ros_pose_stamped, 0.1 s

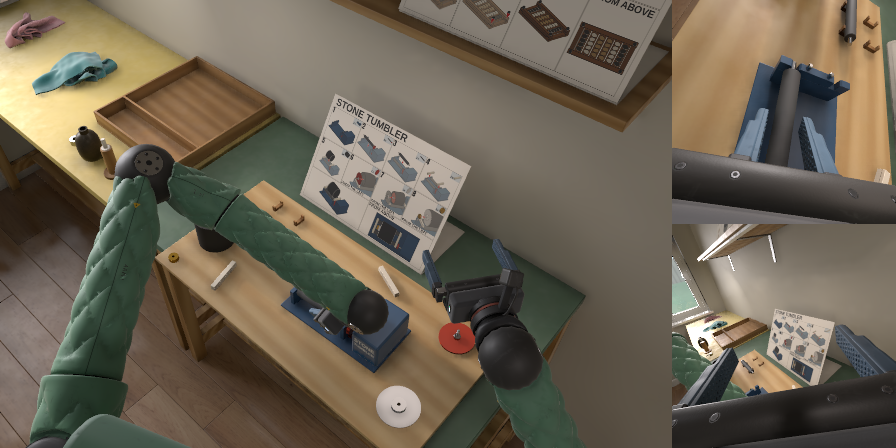R 660 -144 446, 75 66 -7, 66 -75 2, 110. L 676 151 62, 25 68 -69, 97 -15 20, 36. Base. Camera -13 -311 1248, 57 35 -74, 52 -86 0
right_pose: {position: {x: 0.6599, y: -0.1438, z: 0.4464}, orientation: {x: -0.683, y: -0.265, z: -0.639, w: 0.236}}
right_gripper: {position: 0.1100}
left_pose: {position: {x: 0.6759, y: 0.1511, z: 0.0619}, orientation: {x: -0.671, y: -0.629, z: -0.351, w: 0.177}}
left_gripper: {position: 0.0359}
base: {forward: 0.0000, left: 0.0000, turn_left: 0.000}

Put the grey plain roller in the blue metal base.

right_pose: {position: {x: 0.6596, y: -0.1437, z: 0.4466}, orientation: {x: -0.682, y: -0.264, z: -0.639, w: 0.236}}
left_pose: {position: {x: 0.6775, y: 0.1534, z: 0.0788}, orientation: {x: -0.671, y: -0.629, z: -0.349, w: 0.178}}
